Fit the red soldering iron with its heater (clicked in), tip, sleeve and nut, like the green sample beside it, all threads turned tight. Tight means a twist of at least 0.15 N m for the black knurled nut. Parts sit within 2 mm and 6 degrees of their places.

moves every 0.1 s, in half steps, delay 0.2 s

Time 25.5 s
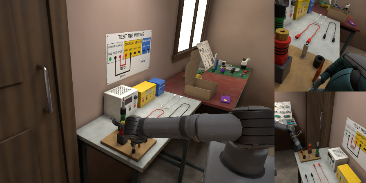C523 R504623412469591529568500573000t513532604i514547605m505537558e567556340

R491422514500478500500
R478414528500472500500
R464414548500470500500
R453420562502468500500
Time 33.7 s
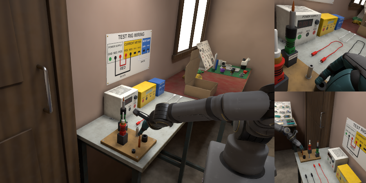C523 R510616421454587516532500595010t513524604i513555605m505537562e581543342

R501536496
R500520498
hold
hold
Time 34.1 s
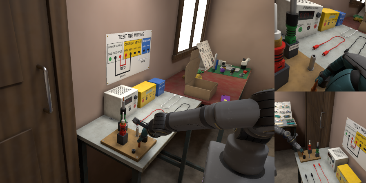C523 R510624421454587516533500595010t513524604i513555605m505537562e577546341

R503500496
hold
Rt500502500i500498500
Rt500504500i500496500
Ri500496500
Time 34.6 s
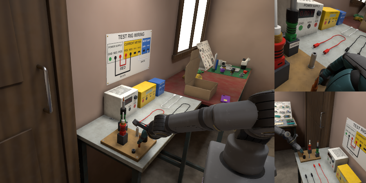C523 R510626421454587516532500595010t513524604i513555605m505537562e576547341

Rt500504500i500496500
Rt500504500i500495500
Ri501495500
Rt500504500i501495500
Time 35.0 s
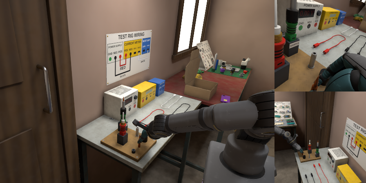C523 R510626421454587516532500595003t513528604i513551605m505537562e576547341

Rt500501499i500498499
Rt500503499i500497499m500500498
R501492496t500505499i500495499
R500482498m500500497
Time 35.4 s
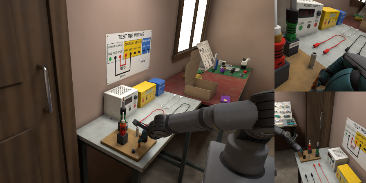C523 R510626421454587516532500595001t513529604i513548606m505537562e576547341

R500476498
R500474498
R501468496
R503460496
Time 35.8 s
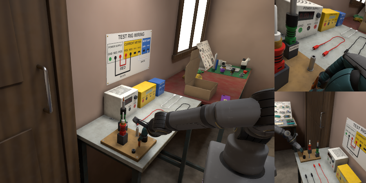C523 R510623421454587516532500595000t512530605i513548606m505537559e577546341

R503444496
R500426498
R494404501
R485392503e524466523
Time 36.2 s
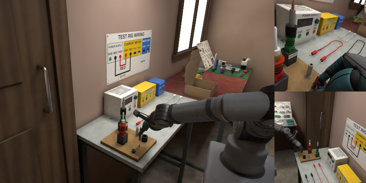C523 R510614421454587516532500595000t512530605i513548606m505537559e581543342

R465394511e499470533
R445402519
R431420527
R429440526
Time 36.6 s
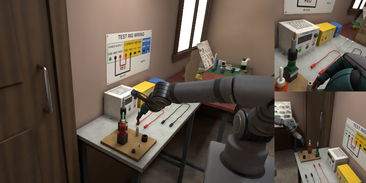C523 R506596422454587516532500595000t512530605i513548606m505537559e586537345

R441462520
R454478515502500502500
R476498507
R489514502t502504499m500500499
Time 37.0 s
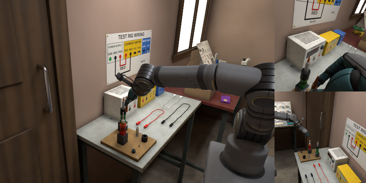C523 R494585427454587516533500595000t512530605i513548606m505537559e577536352

R500516498
hold
R503502496
hold
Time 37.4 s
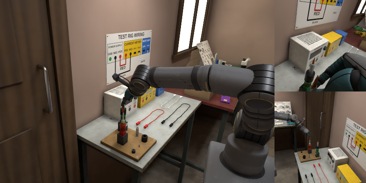C523 R492587428453587516533500594000t514530605i513548606m506537558e574537353

hold
hold
R501500494508500500500
R502502492515500499500t499504499i501496498
R502504492513500499500
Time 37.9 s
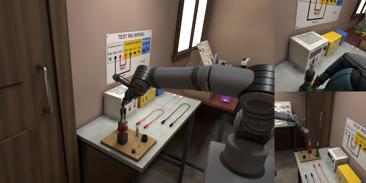C523 R492587428453587517533500595000t514530605i513548606m506537558e574537352

R503504496
R502506498502500498500
R502508498
R501508496
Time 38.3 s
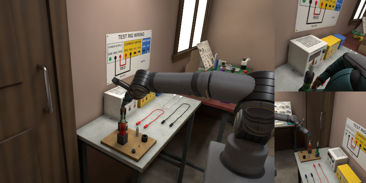C523 R492588428454586522533493594000t513530605i514548605m506537558e574540349

hold
hold
hold
R503496496
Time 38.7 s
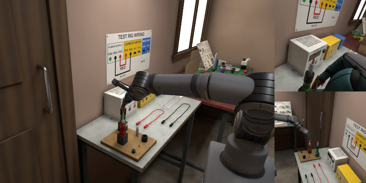C523 R492589428454586522533493594000t513530605i514547605m506537558e573540349

R503494496
R500494498
R500496498
hold
hold
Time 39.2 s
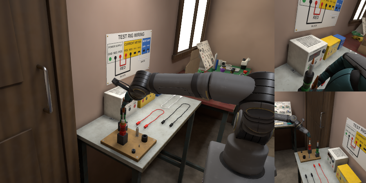C523 R492588428454586522533493594000t512530605i514547605m506537558e573540349

hold
R502498498491500502500t501505498
R502498498485500505500
R502500500487500505500
R502504498
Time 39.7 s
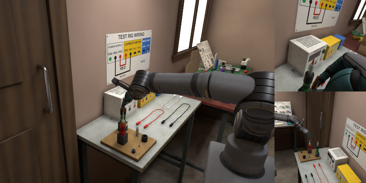C523 R492588428454586521533494594000t512530605i514547605m506537558e574539350

R501506496
R503508496
hold
R502504498
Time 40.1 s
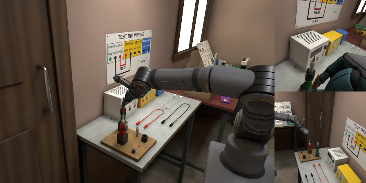C523 R492588428452586516533500595000t513530604i514548605m506537558e574537352

hold
hold
hold
R501510496
R501522496502500498500
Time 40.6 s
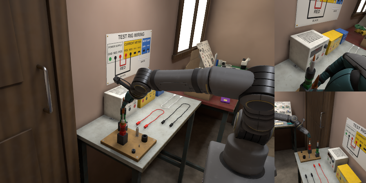C523 R492589428452586516533500595000t513530604i514548605m506537558e574537352

R501532496
R500534498503500496500
R500534498t502504499
R500530498503500496500
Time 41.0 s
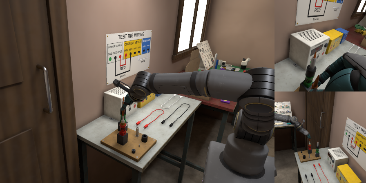C523 R492592428453587517533499595000t513530604i514548605m506537558e573539351

R501518496
R501508496
hold
hold
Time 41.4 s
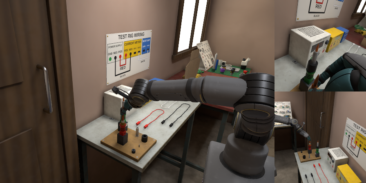C523 R492598428455587518533497594000t514530604i514548605m506537558e571541350

Rt500503499i500497499
Rt500501500i500499500
Rt500499500i500501500
Rt500499500i500501500
Rt500498500i500502500
Rt500497500i500503500
Rt500494500i500507500m500500501
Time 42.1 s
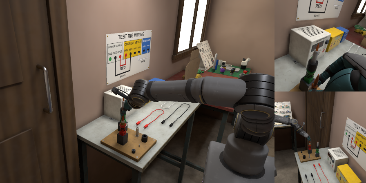C523 R492598428455587518533497595002t514528605i514549606m506537558e571541350

Ri499508500m500500502
Rt499496500i499506500m500499503
hold
Rm500500502
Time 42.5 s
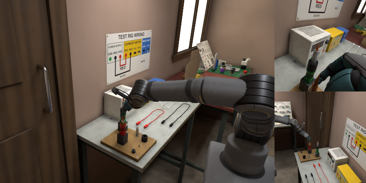C523 R492598428455587518533497594011t514523605i513556606m506537559e571541350

hold
R501496496t500499500
R503484496
R503466496
R502446498
R500432498500502502500e510476519
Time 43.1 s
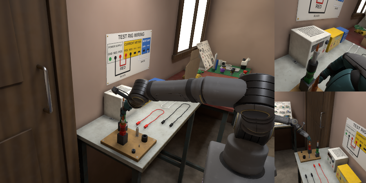C523 R492597428455587518533497594013t513521605i513558606m506537562e571541350

R504432501
R511444504500504500500
R525470517500506500500
R541494531500506500500
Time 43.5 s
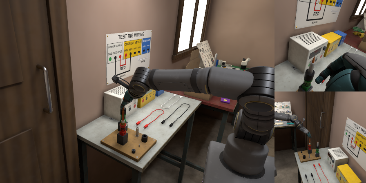C523 R492586428454587518533498594014t513521605i513558606m506537562e574537352

R558520545500508502500
R569540553500508502500
R564564548500510502500
R548584536500510500500
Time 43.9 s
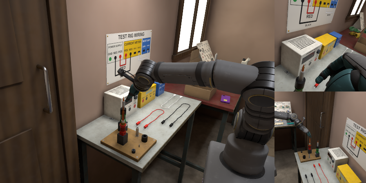C523 R498584433455587519537498593014t513521605i513558606m506537562e576535353

R527606518500512500500
R513618507500512500500
R506614499500510502500
R503598496500508502500
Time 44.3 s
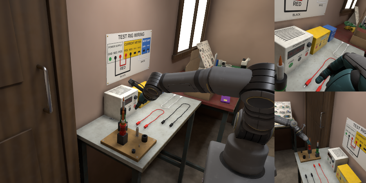C523 R507598441455587522542499591014t513521605i513558606m506537562e574537352

R503572496
R501548496
R503526496498502500500
R501510496
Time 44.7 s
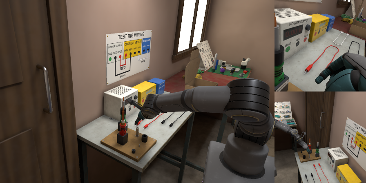C523 R508616441456586524547500588014t513521605i513558606m506537562e565545350

hold
hold
hold
hold
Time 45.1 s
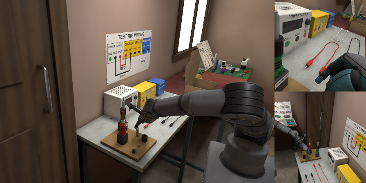C523 R508620441456587524548500588014t513521605i513558606m506537562e564546351

R500512498
R503524496
R503530496
R503528496
R502518498
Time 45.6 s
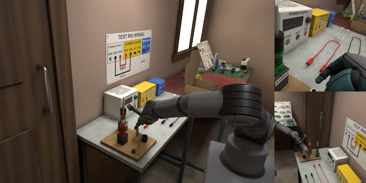C523 R508622441456587524548500588014t513521605i513558606m506537562e563547351

hold
hold
hold
Rt500503500i500496500
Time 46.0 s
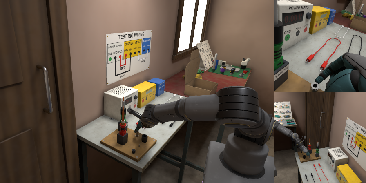C523 R508625441456587524548500588014t513521605i513558606m506537562e561549350

Rt500505500i500494500
R498500498t500505500i500494500
Rt500505500i501494500
Rt500504500i501494500
Rt500505500i501494500
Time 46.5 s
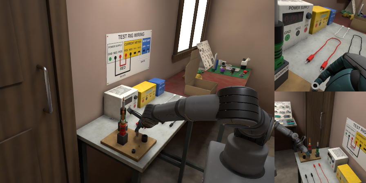C523 R508626441456587524548500588006t513526605i513552606m506537562e561549350

Rt500502499i500496499
Rt500503499i500496498m500500499
R503498496m500500498
R503490496t500504499m500500497
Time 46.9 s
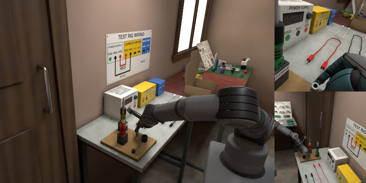C523 R508626441456587524548500588004t513527605i513549606m506537562e561549350

R503482496e505486507
R500476498e506484509
R500474498e507484507
R500468498502498500500e509484506
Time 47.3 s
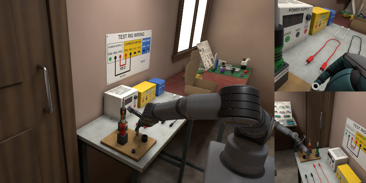C523 R508624441456587524548500588004t513527605i513549605m506537559e562548350

R500458498e515480505
R500440498500496500500e523472507
R502422498500494500500e532464511
R502400498500492500500e542454513
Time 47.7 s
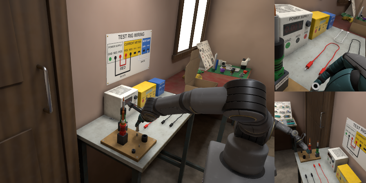C523 R508617441456586524547500588004t513527605i513549605m506537559e565545351

R501386496502492500500e548454516
R495380493502492500500e548458516
R488384487500490500500e541466517
R473400474500490500500e524478513
